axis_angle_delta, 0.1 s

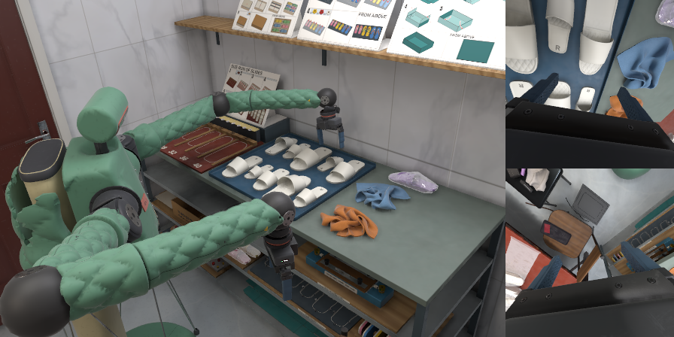R 491 -554 274, 0 0 -100, 0 100 0, 110. L 978 283 179, 5 -18 -98, 45 -87 18, 110. Base. Camera 296 -1325 1043, 17 86 -49, 97 -23 -8

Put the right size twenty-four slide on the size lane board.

right position: 0.0 0.0 0.0; rotation: -0.98 -0.15 0.10 0.1
left position: -0.2 3.1 -0.2; rotation: 0.97 0.19 -0.17 6.0
base: 0.0 0.0 0.0
